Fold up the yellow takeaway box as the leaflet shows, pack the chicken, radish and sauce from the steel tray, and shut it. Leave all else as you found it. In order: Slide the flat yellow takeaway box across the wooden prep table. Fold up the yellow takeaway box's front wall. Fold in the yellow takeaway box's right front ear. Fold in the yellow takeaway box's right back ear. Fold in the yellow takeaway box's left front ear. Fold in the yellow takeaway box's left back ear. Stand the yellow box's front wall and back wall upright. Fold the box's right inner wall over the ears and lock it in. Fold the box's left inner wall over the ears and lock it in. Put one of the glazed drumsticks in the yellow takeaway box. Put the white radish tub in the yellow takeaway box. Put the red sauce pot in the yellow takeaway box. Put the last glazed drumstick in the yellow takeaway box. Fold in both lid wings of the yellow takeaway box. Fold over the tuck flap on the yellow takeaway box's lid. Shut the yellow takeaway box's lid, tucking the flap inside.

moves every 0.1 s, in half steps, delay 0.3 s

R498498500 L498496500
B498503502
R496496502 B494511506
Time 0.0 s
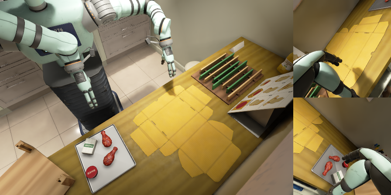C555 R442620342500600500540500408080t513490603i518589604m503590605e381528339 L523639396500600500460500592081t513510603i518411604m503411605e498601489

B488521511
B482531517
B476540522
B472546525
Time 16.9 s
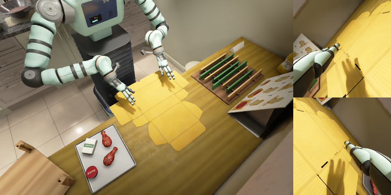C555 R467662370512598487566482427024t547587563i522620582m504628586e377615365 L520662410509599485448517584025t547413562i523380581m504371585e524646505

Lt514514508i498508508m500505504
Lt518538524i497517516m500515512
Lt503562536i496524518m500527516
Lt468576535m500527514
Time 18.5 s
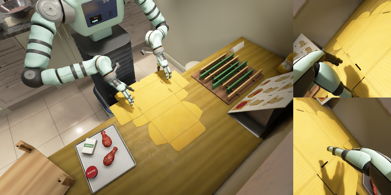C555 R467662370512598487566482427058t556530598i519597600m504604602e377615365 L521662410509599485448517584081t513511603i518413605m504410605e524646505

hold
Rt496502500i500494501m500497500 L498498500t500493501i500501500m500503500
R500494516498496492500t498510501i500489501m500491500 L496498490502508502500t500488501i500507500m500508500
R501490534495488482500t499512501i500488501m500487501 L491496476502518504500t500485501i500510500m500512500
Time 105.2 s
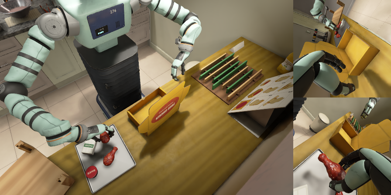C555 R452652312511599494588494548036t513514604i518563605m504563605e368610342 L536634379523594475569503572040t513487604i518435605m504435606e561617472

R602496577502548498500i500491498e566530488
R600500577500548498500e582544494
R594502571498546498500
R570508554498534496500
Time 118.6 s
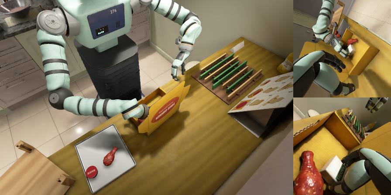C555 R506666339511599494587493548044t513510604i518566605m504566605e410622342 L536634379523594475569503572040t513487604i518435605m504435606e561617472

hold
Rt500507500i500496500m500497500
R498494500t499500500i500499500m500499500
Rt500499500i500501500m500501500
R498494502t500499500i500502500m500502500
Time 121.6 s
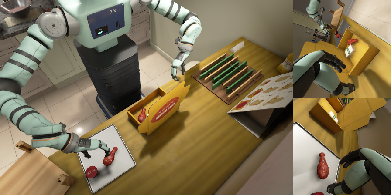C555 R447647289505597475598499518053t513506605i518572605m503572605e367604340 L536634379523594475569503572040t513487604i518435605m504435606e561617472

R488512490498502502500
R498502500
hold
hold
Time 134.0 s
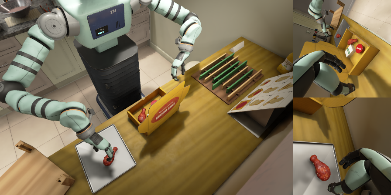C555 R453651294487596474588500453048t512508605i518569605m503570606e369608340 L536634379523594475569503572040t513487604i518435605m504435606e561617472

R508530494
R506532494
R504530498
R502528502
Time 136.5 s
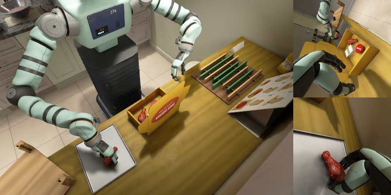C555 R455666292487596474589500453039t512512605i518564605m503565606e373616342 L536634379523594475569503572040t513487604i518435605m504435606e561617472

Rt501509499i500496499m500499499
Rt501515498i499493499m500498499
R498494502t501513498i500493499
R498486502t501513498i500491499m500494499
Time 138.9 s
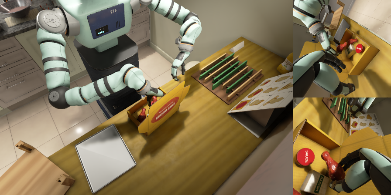C555 R513646348504596471599501516034t512514604i518562605m503561605e418618341 L537634379523594475569503572040t513487604i518435605m504435606e561617472

R502502504
hold
hold
R496496500
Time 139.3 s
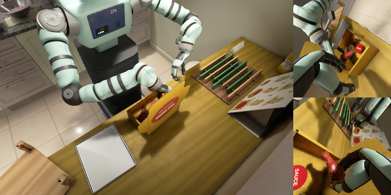C555 R520649352505596472598500519034t512514604i518562605m503561605e424619344 L537634379523594475569503572040t513487604i518435605m504435606e561617472

hold
R498504500
R498520500
R496536500
R496552500
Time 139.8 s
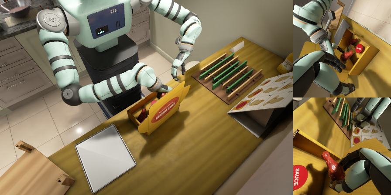C555 R519649352506596472598500519034t512514604i518562605m503561605e424619344 L537634379523594475569503572040t513487604i518435605m504435606e561617472

R496554500
R498544500
R498532502
R498518502
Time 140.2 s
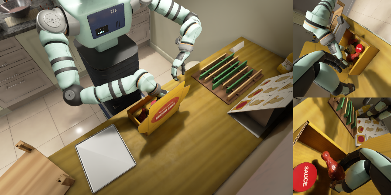C555 R519661351506596472598500519034t512514604i518562605m503561605e422624346 L537634379523594475569503572040t513487604i518435605m504435606e561617472

R496508502
hold
R498496500t501513498m501496500
hold
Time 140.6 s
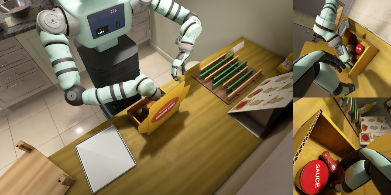C555 R519666352506596472598500519034t512514604i518562605m503561605e422626348 L537634379523594475569503572040t513487604i518435605m504435606e561617472

hold
hold
hold
R496498500
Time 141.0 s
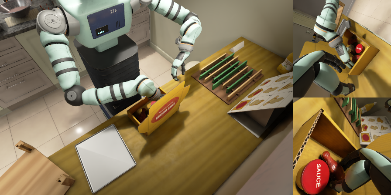C555 R519666351506596472598500519034t512514604i518562605m504561606e422627348 L537634379523594475569503572040t513487604i518435605m504435606e561617472

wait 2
Rt501510499i499494499m500497499
R498496500t500503500i500498500m500499500
R498494500t500499500i500501500m500501500
R498494500t500499500i500501500m500501500
Rt500499500i500502500m500502500
Rt500498500i500502500m500503500
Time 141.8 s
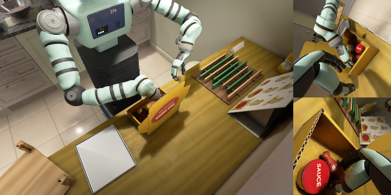C555 R519666351506596472598500519035t512514605i518562605m504562606e421627348 L537634379523594475569503572040t513487604i518435605m504435606e561617472

Rt500496500i500504500m500504500
hold
R498496500t500499500m500504500
R498486500
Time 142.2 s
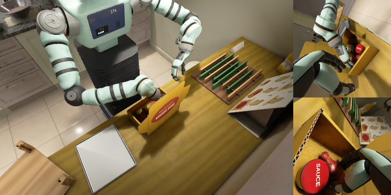C555 R519666351506596472598500519041t512511605i518565605m504565606e422626348 L537634379523594475569503572040t513487604i518435605m504435606e561617472

R498472500t501501500m500501500
R498448502m500500499
R498422502i499500500
R498422502t500501500
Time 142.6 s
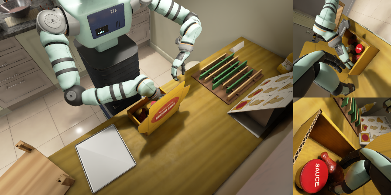C555 R519664351506596472598500519046t512509605i518568605m504569606e422625347 L537634379523594475569503572040t513487604i518435605m504435606e561617472

R498436502
R498460500
R498484500
hold
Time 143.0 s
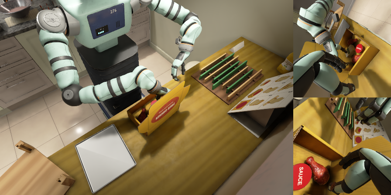C555 R519650351506596472598500519045t513510605i518568605m504569605e423618343 L537634379523594475569503572040t513487604i518435605m504435606e561617472

hold
R486488494496486504500t500504500i500496500m500496500 L496492498502510496500t500496500i500504500m500504500
R474476485492470506500t500509500i500491500m500491500 L496486494504522492500t500495500i500505500m500505500
R459466471490452510500t500503500i500498500m500499500 L496478488508534486500t500495500i500505500m500505500
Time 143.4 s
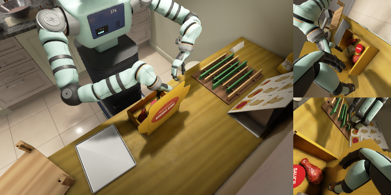C555 R519646351506596472598500519045t513510605i517568605m504569605e424617343 L537634379523594475569503572040t513487604i518435605m504435606e561617472

R449460462488436514500t501513498i500492499m500496500 L493472482511546482500t500495500i500505500m500506500
R445454458486430516500t500503500i500496500m500496500e473454473 L491470480513554482500t500496500i500504500
R443452458484428516500t500504500i500495500e479458479 L491470480511556480500t500498500i500501500m500501500
R443452458486428516500t499501500m500495500 L491468480511556480500t501490498i500506499m500504499
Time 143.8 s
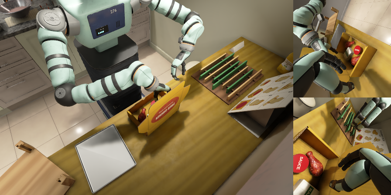C555 R513641347508594467589508546035t513516605i517563605m504564605e418609337 L536631377525593474582494556030t513482604i518440605m504440606e563611464

R443452458486428516500t500508499i500495499m500498500 L493468482513556480500t500498500i500501500m500501500
R443452458484428516500t501518495i500488497m500495499 L493468482513556480500t500493498i500505499m500503499
R443452458485428518500t500501500i500498500m500499500 L493468482511554480500t499503501i500498501m500499500
R443454458485428518500t500494501i500504501 L495472480511552480500
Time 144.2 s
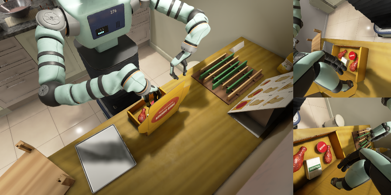C555 R502633338516592464556522580024t513521604i517557605m504559605e414602333 L535626373527592472595478521022t513478604i518443605m504443605e563604453

R447456458486432516500 L501476476509548482500
R469468451488446514500 L515486468508534486500
R494482446490460510500 L527498463504520492500
R515496454494478506500 L527504467e477506467
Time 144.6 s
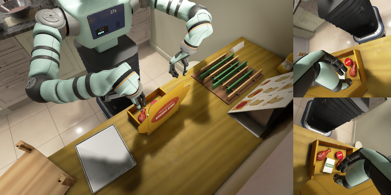C555 R490623328525590464503536593014t513527603i517553605m504556605e412591331 L534620368528591469590464477020t513476604i518444606m504444605e560593440

R523504467 L521504477
R516502484 L512502490
hold
R498496502 L496496504500500498500
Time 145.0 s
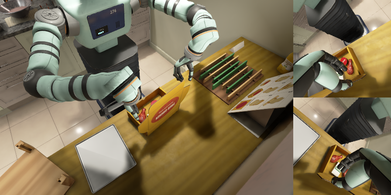C555 R488619317529590468472540587021t513522604i517556605m504557605e417585331 L539619360528590467582460460022t512478605i518443606m504444605e555589431

hold
hold
hold
hold
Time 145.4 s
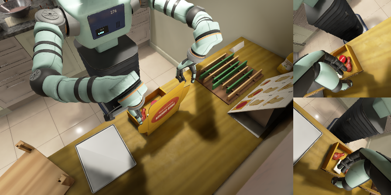C555 R490619315529590467472541587021t513522604i517556605m504557605e420585332 L541619359529590467582459460022t512478605i518443606m504444605e554590430

hold
R498498504
hold
hold
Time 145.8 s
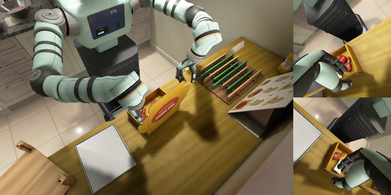C555 R491620315529590467472541587021t513522604i517556605m504557605e420585332 L541620359529590467582459460022t512478605i518443606m504444605e554590430

hold
R502506498 L502506498
R506518496 L506518494
R506532496 L506532492
R504540496500502500500 L502540496498500500500
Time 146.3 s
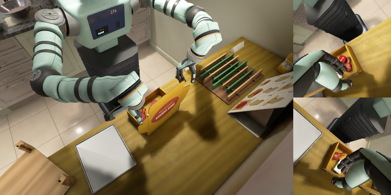C555 R491620315529590467472541587021t513522604i517556605m504557605e420586332 L541620359529590467582459460022t512478605i518443606m504444605e554590430

R502540500502508498500 L500540498496492502500
R502532504506518494500 L498532500494482506500
R500516508510536486500 L494518502488466512500
R498502512515550480500 L490504504483450519500
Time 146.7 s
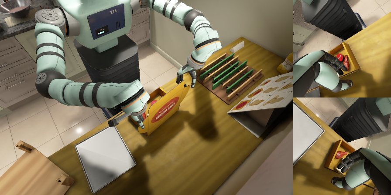C555 R492628313528590467473540587021t513522604i517556605m504557605e422592333 L542628357529590467583459461022t512478605i518443606m504444605e553596430

R494496514517558475500 L486496506479442521500
R492494516517560475500 L486492508479440523500
R494492516519560475500e450540503 L486492508479440523500t501500500e505546544
R498492514519560477500 L486492506481440523500m499501500
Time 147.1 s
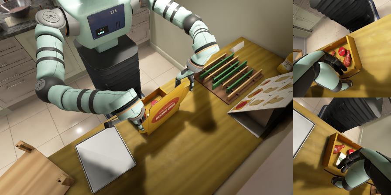C555 R492632315529590467505533594021t513522604i517556605m504557605e413598332 L540632357529590467594466492022t512478605i518443606m504443605e556604438

R498492514521560479500 L486492504483440525500
R498492516523560479500m499497499 L486492502483440527500m499502499
R500492516523558479500t502504500i500498500m499498500 L486492500483440527500t503497499m499503499
R502492514525558479500t502508499i500496499m499497499 L486492500485442528500e487542522
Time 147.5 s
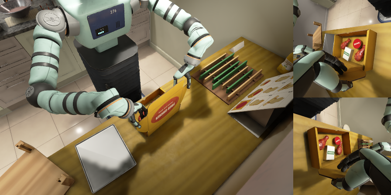C555 R492631318528590466552515584024t511520604i517556605m504559606e401605333 L537631358529590467590485540025t511480605i518443606m504441606e557613447

R504492514529558479500t502510498i500495499m500497499 L486492500485442532500t504497499m499504499
R504492514529556479500t502508498m500496498 L486492498483442533500t504496500
R504490514529556477500t502504499i500499500m500498499 L486492498481444533500
R504490516531554475500t502501500i500501500e485542522 L486492498481446535500t504496500
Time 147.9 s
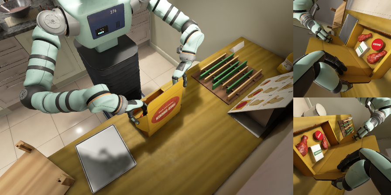C555 R492630321527592471585491553021t511522604i517554605m504558606e392610335 L534630358524592469564509576024t511480604i518443606m503443605e555621453

R506492516533552473500t503500500i500502500 L484492496479448537500m500499500e450560503
R508494516535552471500t502501500i500502500 L484496494477448539500e438566500
R512496514535550469500t503501500i500502501m500502501 L486498492475450539500t505497500m500497501e428564496
R514496512531548469500 L486496490475452537500
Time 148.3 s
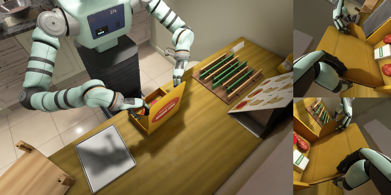C555 R493629323532593480594471515017t510524604i517552604m504555604e388616338 L532628357516592465527530591021t511479605i518443606m503446605e550628456

R510498510525538475500t503500500 L488498492479462529500m500497501
R508498508519528481500i500501500 L492500494485472520500t504498499
R506500506510516492500 L496500496492486510500
R502500504 L496498498498496502500
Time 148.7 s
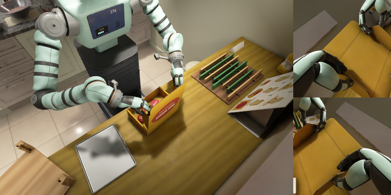C555 R496628326549587489580451466019t510523604i517555605m504555605e390632349 L529628354504587450477549584021t513477605i518443606m503444605e532644455

R500500502500500500500 Lt503499500m500499500
Lt503500500
hold
R500496504498498502500 L498498502502502498500t502502500i500498499m500496500
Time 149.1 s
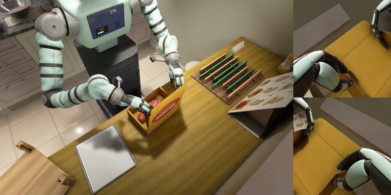C555 R497627327553584490573449455020t510522604i517555605m504556605e391636352 L528627354503584446465552578021t514477604i518443606m503444605e528647455

R498488502492490508500t503499501i500501500m500502500 L500490506508512492500t502505500i500496499m500494500
R492476500486480516500t503497501i500504500m500503500 L502476510514522484500t502505500
R486458494481470523500t502497500i500505500m500504500 L508456514517530477500t501504500i500498500m501496500
R482444487481466523500t502498500 L517444518519534479500t501502500m501500500
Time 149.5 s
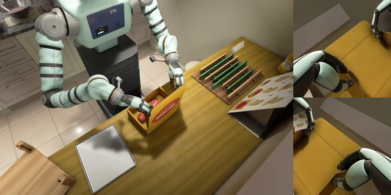C555 R497627327552585489575449457021t510522604i517555605m504556605e391634350 L528627354503585447467551580024t514478604i518442605m503442605e530645454

R481452479502480514500t502499500 L527454517516520500500m500502500
R483474474528500505500 L530474515509500526500t498499500
R485494470548516499500 L530492511505484548500
R485506470560524494500 L532506509504476560500
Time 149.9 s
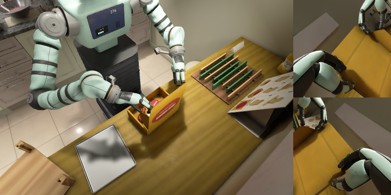C555 R493619324541590489588457480029t512518604i518560605m504560605e388617339 L531618357505590457492543590032t515483604i518440605m504438605e543634452

R485510470564528492500 L532512509502472564500
R487512472564530492500 L530514511502470564500
R487512474562530492500t499500500 L530514511502470564500
R487516474560528494500e500516508 L528516509502472560500
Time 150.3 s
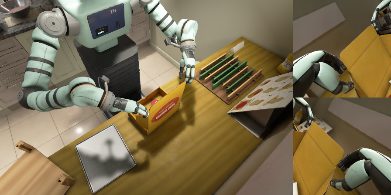C555 R491618319542589514585467459030t513518605i518561605m504561605e386615338 L536618359480589460471534590031t513483604i518440605m504439605e544635453

R494532484548522495500 L518530505501478546500
R500544494532516497500 L508546500501484532500
R504544502514508498500 L498546496500492516500
R506538508 L492538496500498504500e472520501
